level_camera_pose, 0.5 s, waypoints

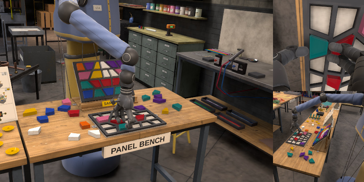R -28 659 1307, -1 100 1, -48 -2 88, 45, tips 0 -35 159, 15 33 160, -15 33 160. Base. Camera 693, 2 34 94, 100 -6 0
R493665577499600501452498588045t500500500i500500500m500500500 B500500500

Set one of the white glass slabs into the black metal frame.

R475657567499600501463498593047i500501500m500501500
